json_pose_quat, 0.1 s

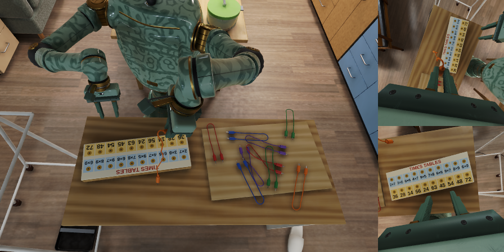R 456 -25 1114, 34 16 -93, 46 -89 1, 44. L 538 265 1340, 13 -24 -96, -89 -46 -1, 13. Base. Camera 763 375 1849, -45 -12 -89, -33 94 4
{"right": {"position": [0.456, -0.025, 1.114], "rotation": [0.041, -0.954, -0.231, -0.187], "gripper": 0.044}, "left": {"position": [0.538, 0.265, 1.340], "rotation": [0.069, 0.847, -0.513, 0.122], "gripper": 0.013}, "base": [0.000, 0.000, 0.000]}

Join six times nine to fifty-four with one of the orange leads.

{"right": {"position": [0.466, -0.025, 1.104], "rotation": [0.052, -0.945, -0.231, -0.225]}, "left": {"position": [0.557, 0.211, 1.339], "rotation": [0.103, 0.837, -0.506, 0.182], "gripper": 0.000}}
